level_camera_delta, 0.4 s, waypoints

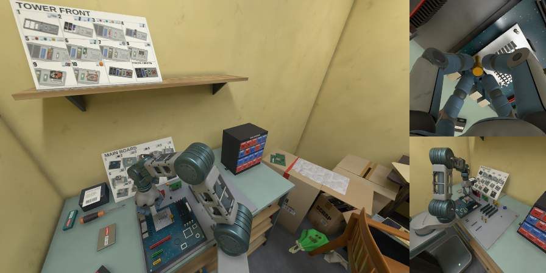R -264 651 423, 0 100 0, 60 0 -80, 24, tips 0 -21 158, 21 0 157, 0 22 157, -22 0 157. Base. Camera 739, 0 48 88, 100 0 0

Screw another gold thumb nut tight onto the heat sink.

R501502500500475500499t500500500i499500500m500500500r501500500
